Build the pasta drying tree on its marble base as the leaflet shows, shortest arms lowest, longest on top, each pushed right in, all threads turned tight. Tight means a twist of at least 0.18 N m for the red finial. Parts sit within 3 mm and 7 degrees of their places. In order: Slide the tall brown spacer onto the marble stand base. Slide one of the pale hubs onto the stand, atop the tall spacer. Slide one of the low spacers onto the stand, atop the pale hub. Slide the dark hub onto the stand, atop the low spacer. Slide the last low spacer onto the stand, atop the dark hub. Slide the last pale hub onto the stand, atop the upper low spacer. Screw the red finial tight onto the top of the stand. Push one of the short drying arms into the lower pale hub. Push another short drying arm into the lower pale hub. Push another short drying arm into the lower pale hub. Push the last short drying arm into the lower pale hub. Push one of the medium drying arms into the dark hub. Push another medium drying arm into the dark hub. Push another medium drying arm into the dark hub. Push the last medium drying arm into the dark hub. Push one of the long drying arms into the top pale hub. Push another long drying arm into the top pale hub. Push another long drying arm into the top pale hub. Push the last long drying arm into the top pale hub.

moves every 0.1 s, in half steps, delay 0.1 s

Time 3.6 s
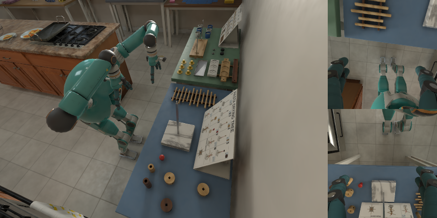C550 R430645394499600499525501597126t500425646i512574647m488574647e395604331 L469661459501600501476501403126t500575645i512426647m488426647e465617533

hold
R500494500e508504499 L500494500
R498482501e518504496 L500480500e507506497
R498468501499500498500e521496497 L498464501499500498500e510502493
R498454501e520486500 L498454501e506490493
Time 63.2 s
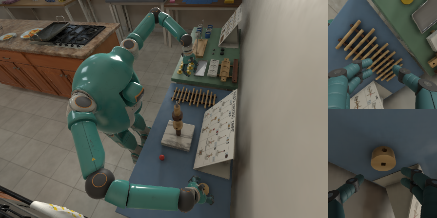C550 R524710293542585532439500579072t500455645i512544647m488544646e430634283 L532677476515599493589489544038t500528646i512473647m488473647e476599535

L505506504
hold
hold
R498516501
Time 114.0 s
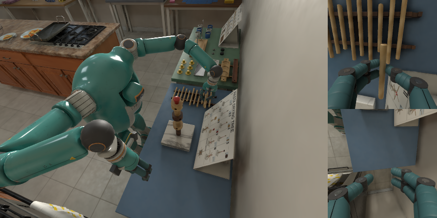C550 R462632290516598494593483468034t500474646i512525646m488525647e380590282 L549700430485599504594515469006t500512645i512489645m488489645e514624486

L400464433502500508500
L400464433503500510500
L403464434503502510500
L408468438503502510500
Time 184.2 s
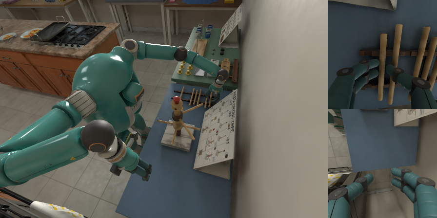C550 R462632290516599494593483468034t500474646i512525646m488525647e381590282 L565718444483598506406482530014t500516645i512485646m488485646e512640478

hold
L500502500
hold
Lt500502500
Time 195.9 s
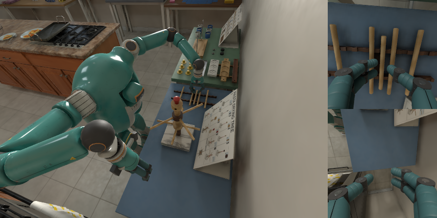C550 R462632290516598494593483468034t500474646i512525646m488525647e381590282 L541709459500600500595500470017t500518645i512483646m488483646e499625517

hold
L499516498t500498500i500502500m500502500
L498532496t500496499i500503499m500503499
L498540496t500498500i500502500m500502500
L500538496t500495499i500504499m500504499
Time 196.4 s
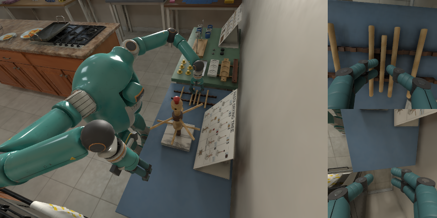C550 R462632290516598494593483468034t500474646i512525646m488525647e381590282 L540713459500600500595500470014t500516645i512485646m488485646e499627517

L498534496t500501501i500500501m500500501
L500530500t500496499i500503499m500503499
L502526499t500502501i500499501m500499501
L498530501t500504501i500498501m500498501
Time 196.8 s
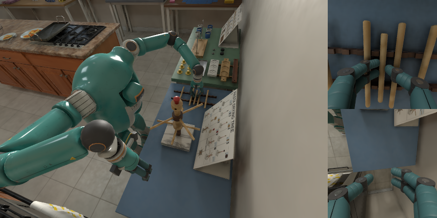C550 R462632290516598494593483468034t500474646i512525646m488525647e380590282 L540719458500600500595500470008t500513644i512488646m488487646e500631515

Lt500505502i500497502m500497502
Lt500506502
Li500496502m500496502
Lt500507503i500496503
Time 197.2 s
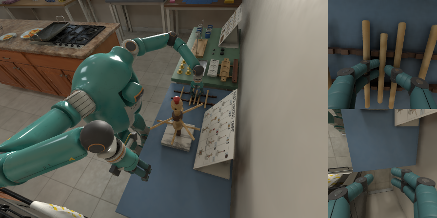C550 R462632290516599494593483468034t500474646i512525646m488525647e381590282 L540719458500600500595500470007t500512644i512488645m488488645e500631515

Li500495503m500496502
L498528501t500505503i500496502
L498530501t500498500i500502500m500502500
L496532502t500493497i500506498m500506498
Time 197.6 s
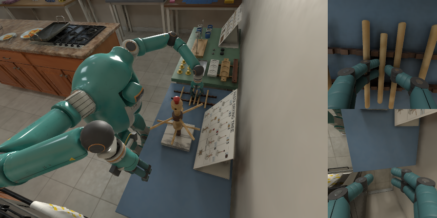C550 R462632290516599494593483468034t500474646i512525646m488525647e381590282 L541720458499600500595501470008t500512644i512487646m488487646e500631514

L496532502t500490496i500509497m500509497
Li500508497
hold
Lt500491496
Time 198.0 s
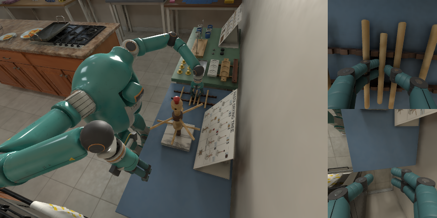C550 R462632290516599494593483468034t500474646i512525646m488525647e381590282 L541720458499600500595501470006t500511644i512488645m488488645e500632514

hold
hold
hold
hold
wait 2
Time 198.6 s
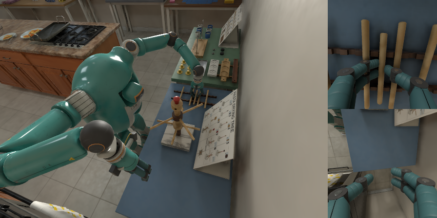C550 R462632290516598494593483468034t500474646i512525646m488525647e381590282 L541720458499600500595501470006t500511644i512488645m488488645e500632514

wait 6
L497522504
L497514504500500500500
L497506504
L496496502
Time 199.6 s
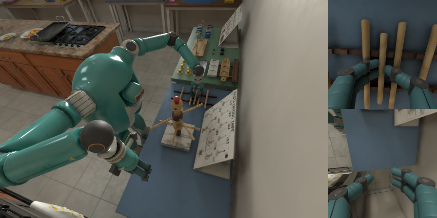C550 R462632290516598494593483468034t500474646i512525646m488525647e381590282 L541720458499600500595501470006t500511644i512488645m488488645e500631514

L498478501
L494456497499498498500
L475438479500490500500
L451430460501482502500
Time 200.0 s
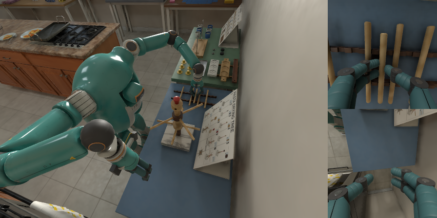C550 R462631290517598494593482468034t500474646i512525646m488525647e380590282 L539713458500600500596500472007t500512644i512487646m488488646e499627516

L436430444503476501500
L426434438503472501500e514472483
L423438433501472502500
L424442432499472503500
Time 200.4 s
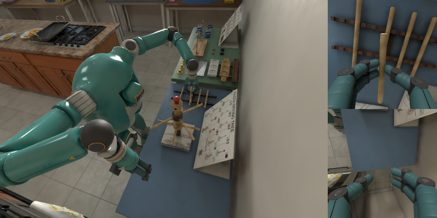C550 R462631290516598494593483468034t500474646i512525646m488525647e381590282 L527699447500600501599500487007t500512644i512488646m488488646e501622515

L424442427499472503500
L423442425499472503500
L424442427498472501500
L427442428498472501500
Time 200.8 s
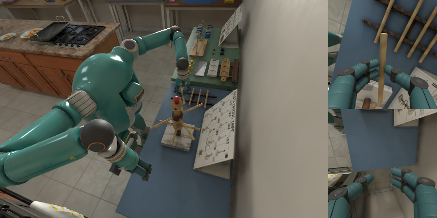C550 R462631290517598494593483468034t500474646i512525646m488525647e381590282 L511686432500600500600500508007t500512644i512488646m488488646e506619507

L427440428499470503500e531476422
L427438428499468503500
L432442432501468502500
L439450437501470502500
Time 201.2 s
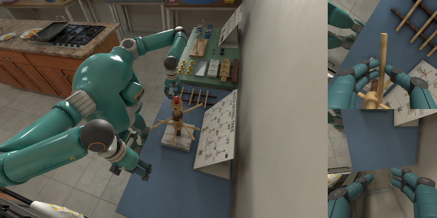C550 R462631290516598494593483468034t500474646i512525646m488525647e381590282 L493671414500600499595500532007t500512644i512487646m488488646e514613485

L462474450501480502500
L485502467500488500500
L496510484
hold
